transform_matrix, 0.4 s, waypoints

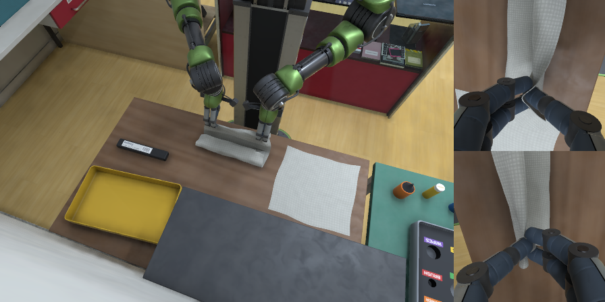R 251 -108 103, 28 -1 -96, 96 -4 28, 0, tips 0 -5 146, 12 5 147, -12 4 148. L 258 77 102, 28 -2 -96, -96 4 -28, 0, tips 0 4 145, 12 -5 147, -12 -5 148. Base. Camera 763 120 902, -45 -16 -88, -29 96 -2
right matrix: 0.039 0.960 0.278 0.251 0.999 -0.038 -0.009 -0.108 0.002 0.278 -0.960 0.103; gripper: 0.000; thumb: 0.000 -0.005 0.146; index: 0.012 0.005 0.147; middle: -0.012 0.004 0.148
left matrix: -0.046 -0.960 0.276 0.258 -0.999 0.042 -0.020 0.077 0.008 -0.277 -0.961 0.102; gripper: 0.000; thumb: 0.000 0.004 0.145; index: 0.012 -0.005 0.147; middle: -0.012 -0.005 0.148
base: 0.000 0.000 0.000

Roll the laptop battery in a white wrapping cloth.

right matrix: 0.039 0.976 0.213 0.290 0.999 -0.038 -0.010 -0.110 -0.002 0.214 -0.977 0.109; thumb: 0.000 0.018 0.132; index: 0.012 -0.014 0.137; middle: -0.012 -0.017 0.137
left matrix: -0.045 -0.977 0.209 0.296 -0.999 0.044 -0.012 0.075 0.003 -0.209 -0.978 0.108; thumb: 0.000 -0.019 0.132; index: 0.012 0.013 0.138; middle: -0.012 0.016 0.137
